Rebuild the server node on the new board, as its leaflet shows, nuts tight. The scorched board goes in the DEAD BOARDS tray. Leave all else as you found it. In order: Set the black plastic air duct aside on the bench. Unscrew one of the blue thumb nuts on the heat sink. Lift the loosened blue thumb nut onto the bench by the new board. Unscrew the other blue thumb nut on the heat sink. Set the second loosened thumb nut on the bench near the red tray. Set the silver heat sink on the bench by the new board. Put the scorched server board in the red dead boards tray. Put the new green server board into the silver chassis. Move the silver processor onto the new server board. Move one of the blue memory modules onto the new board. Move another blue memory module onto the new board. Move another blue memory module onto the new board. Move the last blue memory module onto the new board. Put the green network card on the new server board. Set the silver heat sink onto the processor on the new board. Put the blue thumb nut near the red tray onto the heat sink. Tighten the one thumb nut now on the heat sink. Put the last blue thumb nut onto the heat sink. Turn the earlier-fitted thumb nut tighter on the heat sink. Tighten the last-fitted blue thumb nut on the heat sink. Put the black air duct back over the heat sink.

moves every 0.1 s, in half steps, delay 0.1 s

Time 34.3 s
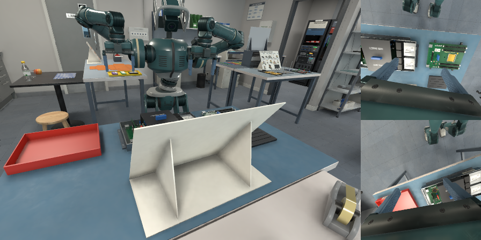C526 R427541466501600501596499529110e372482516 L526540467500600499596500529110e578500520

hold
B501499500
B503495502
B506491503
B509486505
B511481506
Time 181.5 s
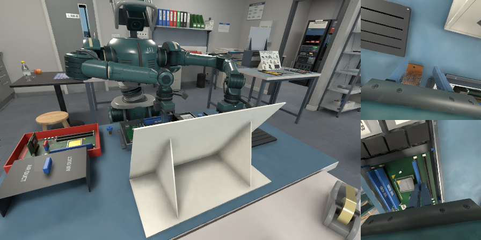C526 R486590419500600501544500410005e411526406 L555590422500600500409500458064e561528497

hold
R501504498
R501510498
R500512500
R500510500
R500508500
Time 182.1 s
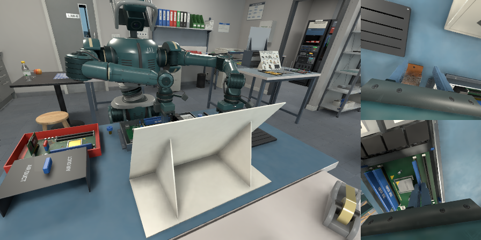C526 R486592419500600501544501410005e411527406 L555590422500600500409500458064e561528497

R500508500
R500508500
R500508500
R500508500499500502500
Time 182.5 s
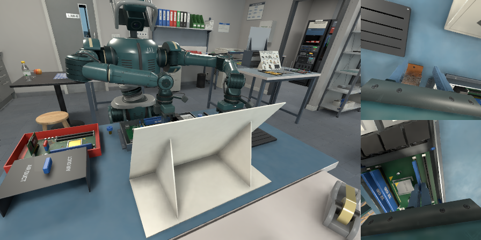C526 R486593419500600501544500410005e412528406 L555590422500600500409500458064e561528497

R500508500
hold
hold
R500500500
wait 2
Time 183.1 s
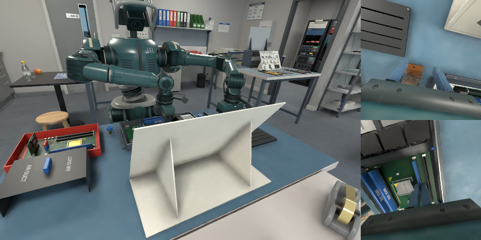C526 R486594419500600501544501410005e412528406 L555590422500600500409500458064e561528497

hold
R500500500500500500510
R500500500500500500508
hold
hold
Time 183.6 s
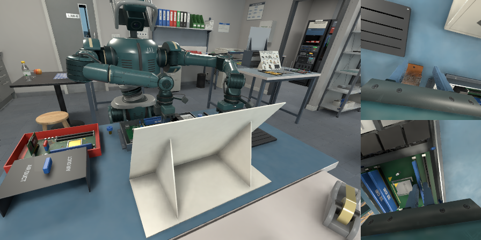C526 R486594419500600500544501410013e412528406 L555590422500600500409500458064e561528497

hold
R500494500
R500484500
R498470499
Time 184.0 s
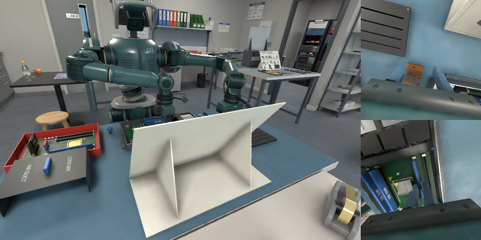C526 R486593419500600500544500410013e412528406 L555590422500600500409500458064e561528497

R496456498
R484456492
R468462484
R447474472
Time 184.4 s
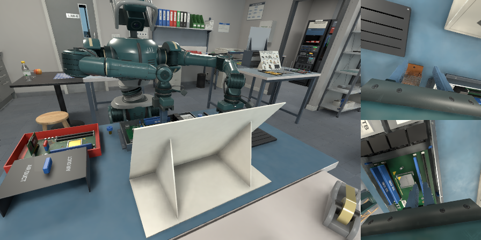C526 R483585417500600500544500410013e410524405 L555590422500600500409500458064e561528497

R427484462
R415492456
R407496453
R406500452
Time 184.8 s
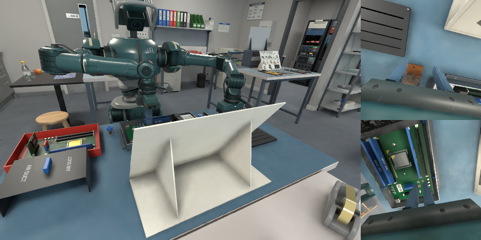C526 R467581409500600500544500410013e395522402 L555590422500600500409500458064e561528497

R407502453
R406502452
R403502453
R406502455e413496520
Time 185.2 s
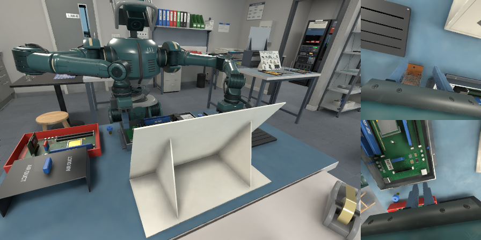C526 R447581399500600500544500410013e374523403 L555590422500600500409500458064e561528497

R406502452
R406500452
R406502452
R409506454
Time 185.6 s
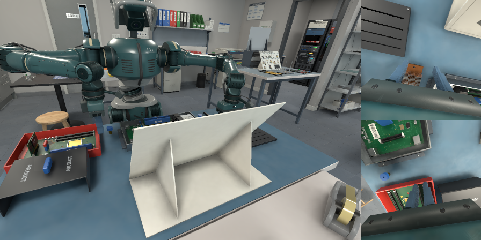C526 R426582389500600500544500410013e355523408 L555590422500600500409500458064e561528497

R413510455
R426518464
R442528472
R464532483
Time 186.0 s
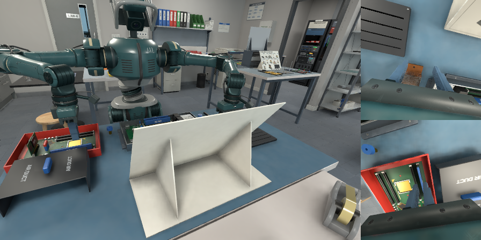C526 R409585380500600500544500410013e343525415 L555590422500600500409500458064e561528497

R486528493
R496520498
hold
hold
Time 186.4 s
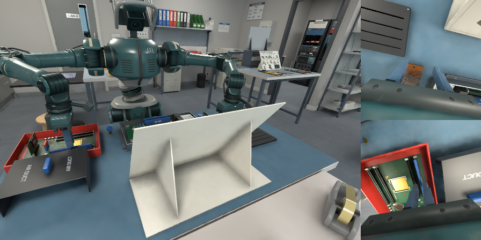C526 R406590378500600500544500410013e341527416 L555590422500600500409500458064e561528497

R502504501
R503512499502500501500
R500520500
R500522500
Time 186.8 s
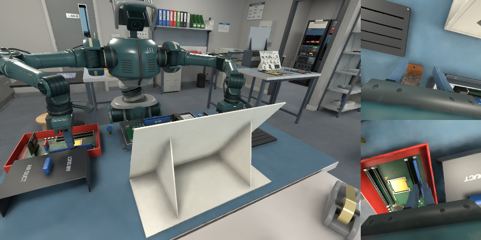C526 R406592378500600501544501410013e341528416 L555590422500600500409500458064e561528497

R498520499
R500514500
R500508500
hold
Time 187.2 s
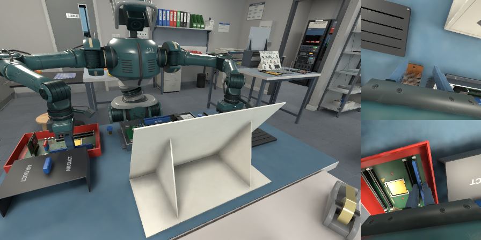C526 R406595378500600501544501410013e342529415 L555590422500600500409500458064e561528497

hold
hold
R500500500500500500487
hold
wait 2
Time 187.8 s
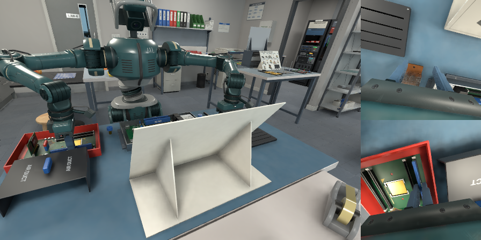C526 R406596378500600501544501410009e342529415 L555590422500600500409500458064e561528497

hold
hold
R500494500
R500480500
R500462500e498482504
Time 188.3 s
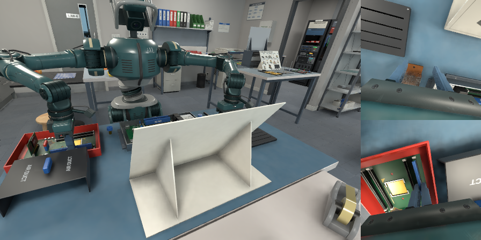C526 R406595378500600501544501410005e342529415 L555590422500600500409500458064e561528497

R500446500
R505442503
R513448506
R530458512
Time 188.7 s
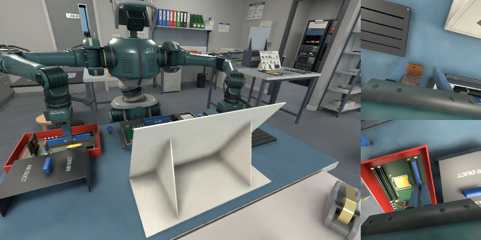C526 R407584379500600501544501410005e341525416 L555590422500600500409500458064e561528497

R552468521
R574480531
R590490539
R598496541e567488468
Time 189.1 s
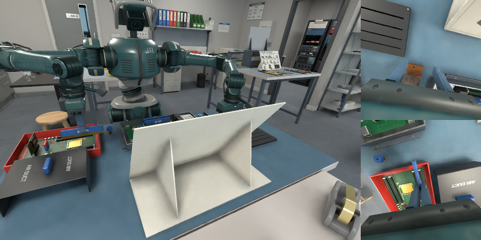C526 R419578384499600501544501410005e347523412 L555590422500600500409500458064e561528497

R600498542e572486471
R600500542e582490473
R601502544e582494478
R602500543499500497500
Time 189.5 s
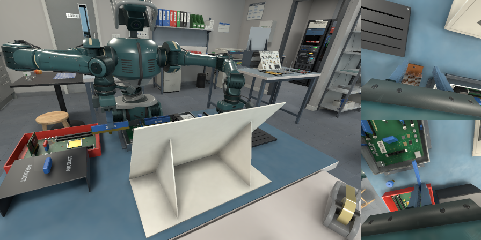C526 R441578393499600501544502410005e364521405 L555590422500600500409500458064e561528497

R600500542
R599500544
R599500544
R598502541
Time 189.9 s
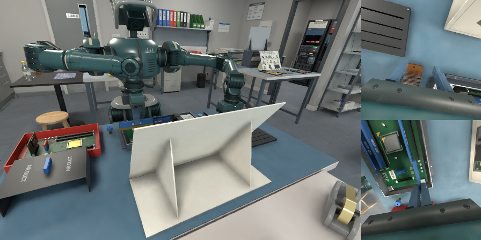C526 R462578402500600501544501410005e384520402 L555590422500600500409500458064e561528497

R598504541
R590510539
R575520534
R553532524
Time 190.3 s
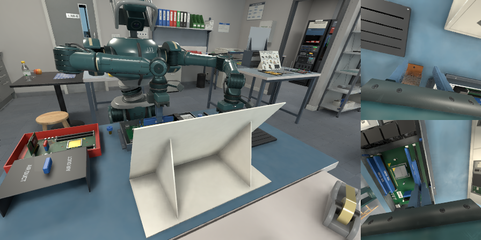C526 R480579410500600501544501410005e405521404 L555590422500600500409500458064e561528497

R530542512
R512542503
R502536501
R500524500
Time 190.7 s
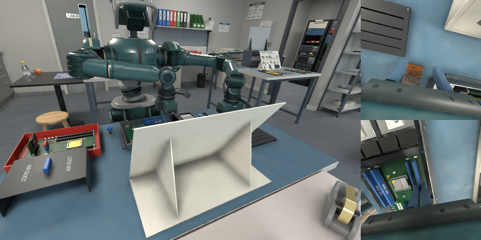C526 R488588413500600501544501410005e413525406 L555590422500600500409500458064e561528497

hold
hold
hold
R500502500
R502506501
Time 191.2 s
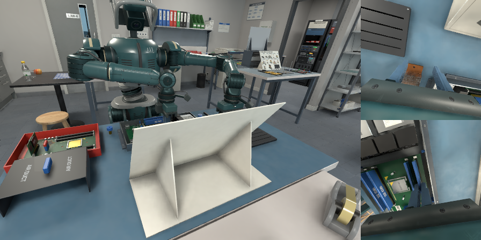C526 R488590414500600501544501410005e413527406 L555590422500600500409500458064e561528497

R502510501
R501510498
R501508498
R500508500
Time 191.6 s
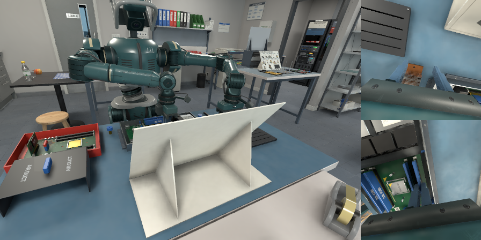C526 R488592413500600501544501410005e413528406 L555590422500600500409500458064e561528497

R499508502
R499510502
R500510500499500502500
R500510500
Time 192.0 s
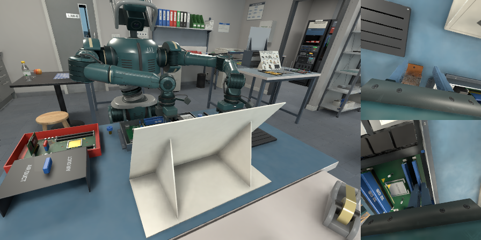C526 R489594413500600501544500410005e413529406 L555590422500600500409500458064e561528497

R500506500500500500500
hold
hold
R500500500
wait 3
R500500500500500500510
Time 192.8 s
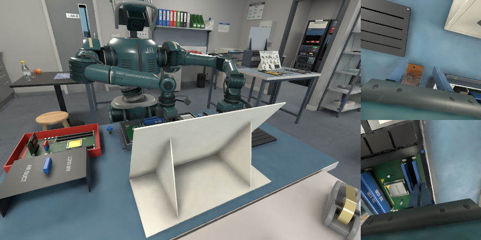C526 R489594413500600500544500410005e414529407 L555590422500600500409500458064e561528497

R500500500500500500508
hold
hold
R500496500 L499496502
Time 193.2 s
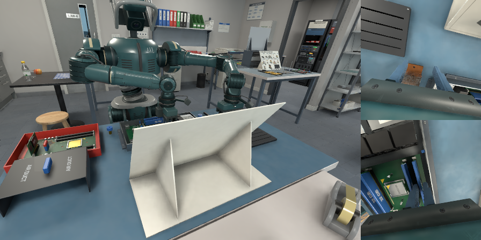C526 R489594414500600500544500410013e414529407 L555590422500600500409500458064e561528497

R500484500 L498488504
R498470499 L497480510
R494456499 L496478522
R482452496500504500500 L492480539
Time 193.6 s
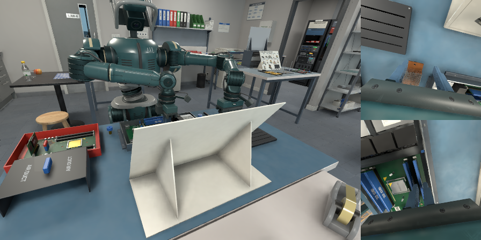C526 R488590413500600500544500410013e413528406 L555587424500600500409500458064e561527498

R461456490500508500500 L487490554
R437468483500516500500 L486502560
R418478476500528500500 L488512552
R408488473500536500500 L491520538
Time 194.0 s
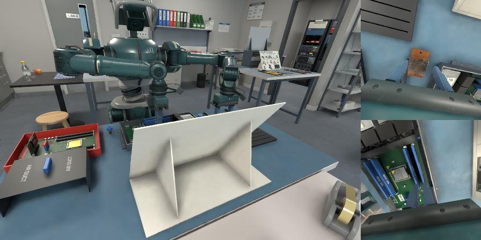C526 R480582411500600500538500407013e405523404 L553585434500600500409500458064e565527508

R405492472500538500500 L496522522
R405496472502538501500 L497518510
R404496473502540501500 L499510502
R406496474502540501500 L500504500500502500500
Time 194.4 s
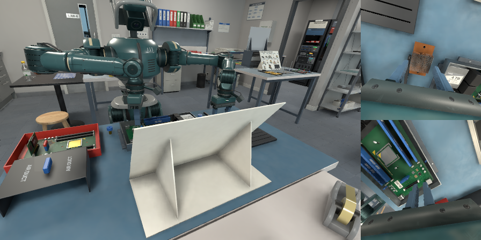C526 R457580405501600500507500400013e384522402 L552590439500600500409500458064e566528513

R406496474499540502500
R407496472499538502500e410494521
R405496472500540500500e414494527
R404496473502540501500
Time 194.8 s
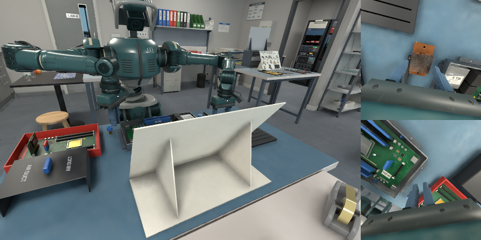C526 R437579399501600500477500403013e364521405 L552590439500600500409500459064e566528513

R406496474502538501500
R406496474499538502500
R404496473499540502500
R406496474500538500500
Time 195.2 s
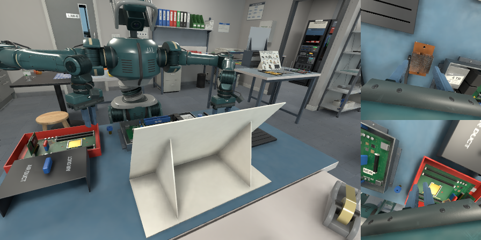C526 R416578393500600500450500414013e345522413 L552590439500600500409500459064e566528513

R407496472502538501500
R407496472501540503500
R404498473499540502500
R404498473500538500500
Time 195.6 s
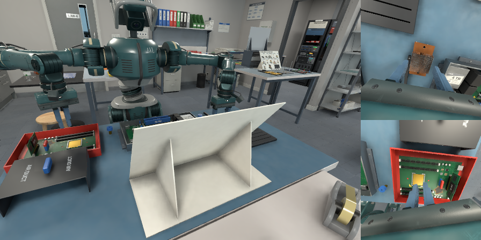C526 R396577387500600500427500432013e332525424 L552590439500600500409500459064e566528513

R404502473500536500500
R408508475500532500500
R424520478499522502500
R445528485499512502500
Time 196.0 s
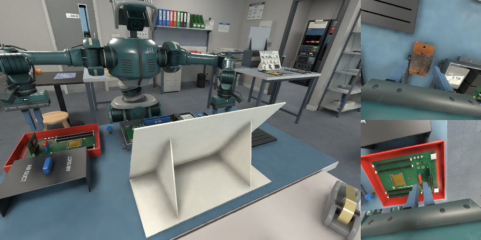C526 R376578382501600500412501453013e322527434 L552590439500600500409500459064e566528513

R470530492
R490524497500502500500
R498514499
hold
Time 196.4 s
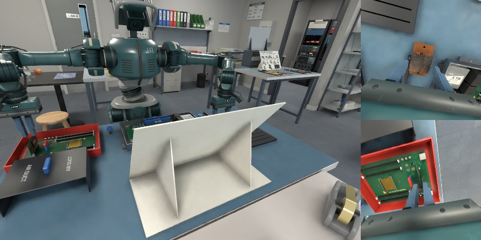C526 R371584380501600500410501456013e320528438 L552590439500600500409500459064e566528513

hold
R503506499502500501504 L500504500
R503512499 L501510498500498500500
R503518499 L501518498
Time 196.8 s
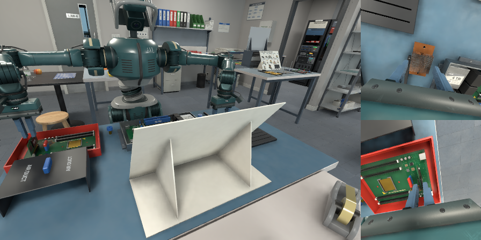C526 R371585380500600501410501456017e321528437 L552591439500600500409500458064e566528513

R501522498 L500520500
R500522500 L502518501
R500520500 L502516501
R500514500 L500512500
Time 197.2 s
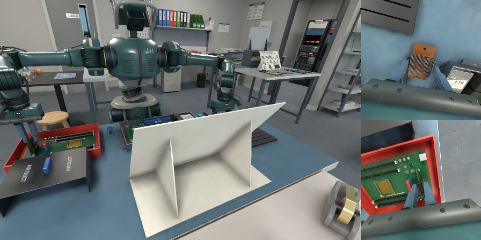C526 R371589380500600501410501456017e321529437 L552594439500600500409500458064e566530513

R500510500 L500508500
L500504500
hold
hold
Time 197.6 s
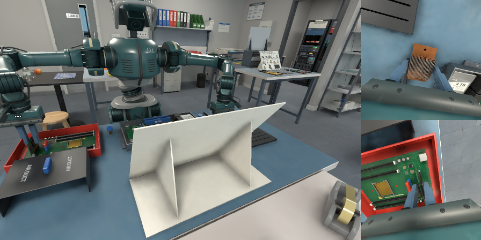C526 R371591380500600501410501456017e321529437 L552596439500600500409500458064e566531513

R500500500499500502491 L500500500500500500486
hold
hold
hold
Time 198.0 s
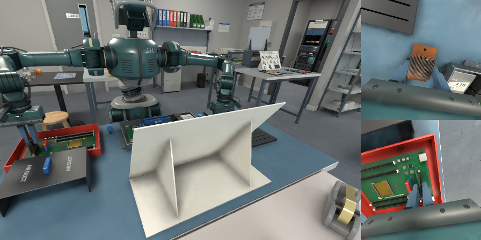C526 R371591380500600501410500456010e321529436 L552596439500600500409500458056e566531513

R500498500 L500498500
R500488500501500498497 L500488500500500500492
R500472500 L500474500500502500500
R499454502 L500460500500506500500
R502440501 L500456500500512500500
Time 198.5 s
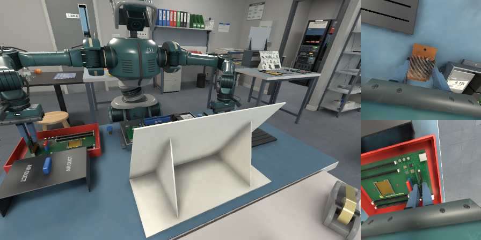C526 R371588380500600501410501456009e321529437 L552594439500600500409500458056e566530513

R509442504 L501466498500522500500
R519452507 L500480500499532502500
R539464517 L498488499499536502500e499490502
R561474525e518486477 L500490500500536500500
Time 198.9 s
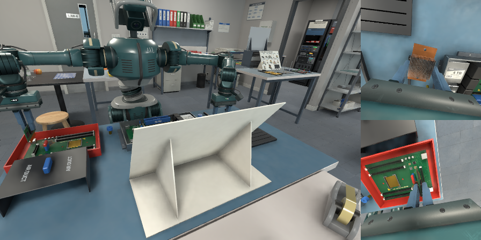C526 R373577381500600501410500456009e321527436 L552587439500600500404500473056e566528513

R581484535e526484470 L500490500500536500500
R594492539e533484460 L500490500498538499500
R599498544e542484454 L500490500498538499500
R599500544e549488450 L500488500500536500500
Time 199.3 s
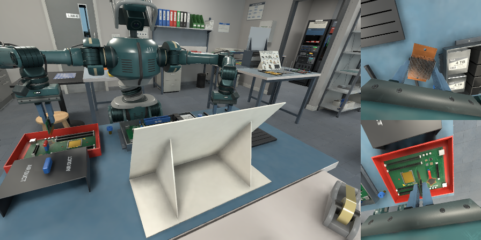C526 R389573388500600501410500456009e326525430 L552585439500600500400500501056e566526513

R601500544e557488447 L499488502500536500500
R600500542e563484448 L497490501499536502500
R600500542 L496490503499536502500
R599500544 L498492504500536500500
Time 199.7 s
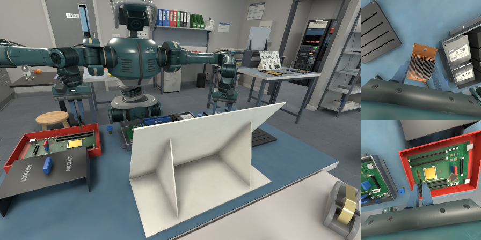C526 R411573397500600501410500456009e338521418 L552583439500600499404500528056e566526514

R599500544 L497492505500538500500
R599500544 L497494507500538500500
R600502542e597484465 L497498507500536500500
R595508542 L498500508500536500500
